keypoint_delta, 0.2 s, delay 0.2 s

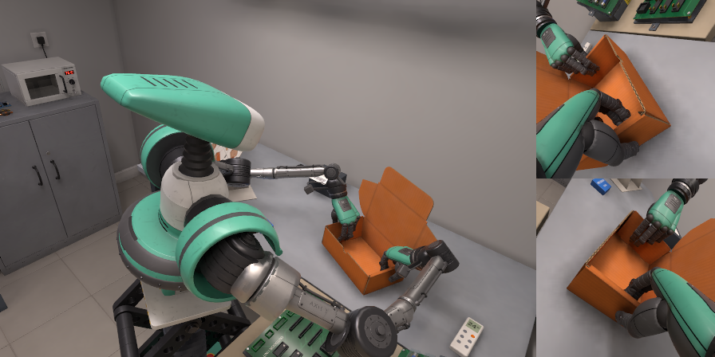R 409 794 732, 2 100 8, -44 -6 90, 4, tips 16 39 123, 22 58 124, 7 57 123, -10 43 55, -22 42 51. L 289 795 913, 6 99 10, -44 -6 90, 20, tips 15 -25 125, 23 -61 125, 6 -59 125, -11 -45 61, -22 -41 53. Base. Camera 843, 3 54 84, 100 -5 0

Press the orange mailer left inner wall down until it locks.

R502504498497499502501500494t503526488i499488495m498488494r500500500l501500500 L495492521511506462508495471t502494499i500498501m500500500r500504502l500501503 B500500500
